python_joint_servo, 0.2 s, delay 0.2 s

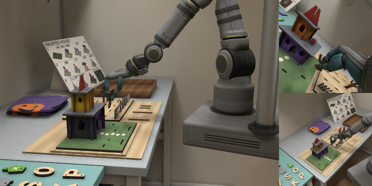R joints 42 10 55 137 -17 -14 10, 459 131 116, 21 17 -96, 92 30 25, 0, tips 13 32 105, 18 44 106, 4 44 106. Torso joints 519. Base. Camera -150 1154 415, 42 -87 -23, -90 -43 -1
arm.servo_j([0.738, 0.168, 0.959, 2.396, -0.301, -0.242, 0.182])
arm.gripper.move(0.000)
arm.move_thumb(0.013, 0.032, 0.105)
arm.move_index(0.018, 0.044, 0.106)
arm.move_middle(0.004, 0.044, 0.106)
torso.move(0.519)
base.move(0.000, 0.000, 0.000)

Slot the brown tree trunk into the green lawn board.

arm.servo_j([0.490, 0.317, 0.749, 2.488, -0.034, -0.493, -0.137])
arm.move_thumb(0.014, 0.041, 0.102)
arm.move_index(0.018, 0.039, 0.104)
arm.move_middle(0.004, 0.039, 0.104)
